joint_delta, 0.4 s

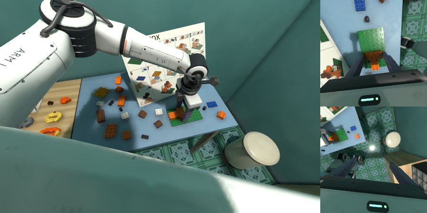R joints -9 125 28 100 -53 98 -156, 373 -384 359, 0 0 -100, 0 -100 0, 128. L joints 94 4 -112 85 -84 69 16, 434 -28 31, 0 0 -100, -89 -45 0, 70. Torso joints 317. Head 12 57. Camera 138 15 513, 53 11 -84, 21 -98 0

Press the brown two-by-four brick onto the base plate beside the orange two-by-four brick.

R500501500500500500500500 L549573495603515498522504
